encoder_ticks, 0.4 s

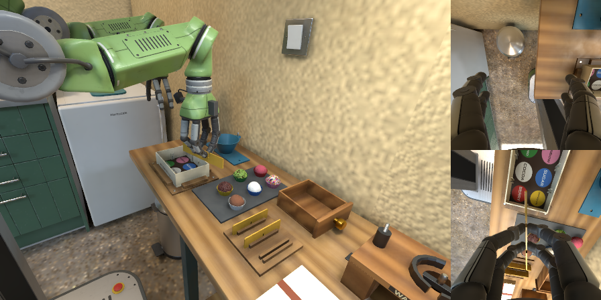R joints -14 -30 61 70 43 -124 42, 410 -119 125, 0 -1 -100, 96 27 0, 0, tips 18 -6 146, 18 8 146, -18 7 147, -18 -6 146. L joints 13 -29 75 54 137 124 -146, 444 277 157, 0 0 -100, 0 -100 0, 126, tips 18 74 147, 18 -74 147, -18 -74 147, -18 74 147. Torso joints 845. Base. Camera 161 -583 388, 51 73 -45, 83 -56 3
1888,1703,2737,2843,2533,633,2522,0,18,-6,146,18,8,146,-18,7,147,-18,-6,146,2190,1717,2899,2663,3608,3457,391,126,18,74,147,18,-74,147,-18,-74,147,-18,74,147,845,0,0,2048

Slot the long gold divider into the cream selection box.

1720,1775,2736,2725,2501,704,2816,0,18,3,142,18,-6,139,-18,-9,138,-18,8,139,2191,1717,2899,2663,3609,3458,391,126,18,74,147,18,-74,147,-18,-74,147,-18,74,147,845,0,0,2048
